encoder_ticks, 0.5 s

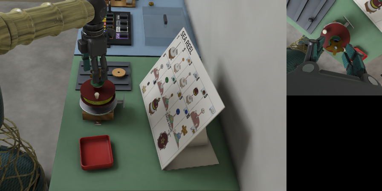R joints 139 19 67 106 -46 -78 27, 587 77 181, 0 0 -100, 70 -72 0, 64. Torso joints 416. Camera 926 -758 881, -15 73 -67, 97 25 6
3628,2268,2809,3249,1525,1165,2358,64,416

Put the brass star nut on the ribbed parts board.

3753,2189,2659,3242,1665,1259,2961,64,416
